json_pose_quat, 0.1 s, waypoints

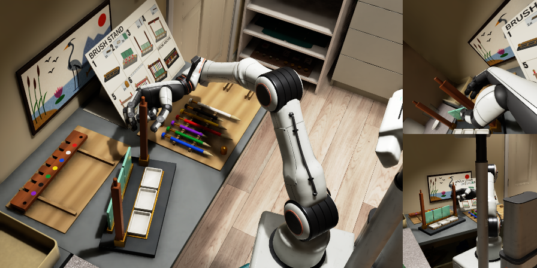R 589 -140 1088, -9 98 -18, 100 9 -1, 40, tips 22 35 176, 34 97 178, 9 97 178, -14 58 85, -31 57 76. Base. Camera 221 838 2159, 13 -67 -73, -96 -26 7
{"arm": {"position": [0.589, -0.140, 1.088], "rotation": [0.477, -0.519, -0.564, -0.430], "gripper": 0.040, "thumb": [0.022, 0.035, 0.176], "index": [0.034, 0.097, 0.178], "middle": [0.009, 0.097, 0.178], "ring": [-0.014, 0.058, 0.085], "little": [-0.031, 0.057, 0.076]}, "base": [0.000, 0.000, 0.000]}

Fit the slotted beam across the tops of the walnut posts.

{"arm": {"position": [0.590, -0.150, 1.089], "gripper": 0.058, "thumb": [0.022, 0.024, 0.176], "index": [0.034, 0.108, 0.178], "middle": [0.009, 0.108, 0.178], "ring": [-0.014, 0.059, 0.088], "little": [-0.030, 0.056, 0.080]}}
